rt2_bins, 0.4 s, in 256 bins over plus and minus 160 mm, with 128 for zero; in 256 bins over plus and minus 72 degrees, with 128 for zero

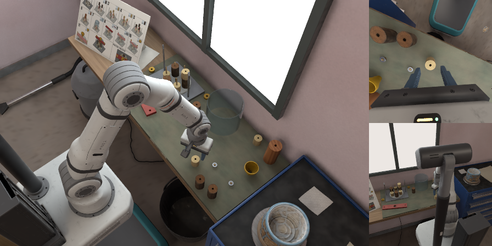R 459 -113 95, 0 0 -100, -41 91 1, 52. Base. Camera 8 -555 1285, 36 41 -84, 75 -66 0

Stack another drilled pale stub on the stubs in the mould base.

0 128 127 118 127 127 129 135 128 128 128
